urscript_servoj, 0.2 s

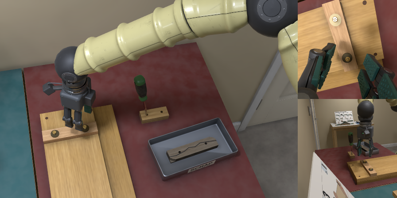R joints 124 3 33 85 -38 -51 12, 818 25 125, 1 0 -100, 54 -84 0, 52. Torso joints 662. Base. Camera 274 316 1099, 39 -41 -82, -64 -77 8
servoj([2.1654, 0.0566, 0.5791, 1.4902, -0.6706, -0.8830, 0.2039])
rq_move(137)
set_torso([0.662])
set_base([0.000, 0.000, 0.0000])

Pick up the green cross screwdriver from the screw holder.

servoj([2.2376, 0.0867, 0.5450, 1.5411, -0.6215, -0.8902, 0.3017])
set_base([0.000, 0.000, -0.0002])
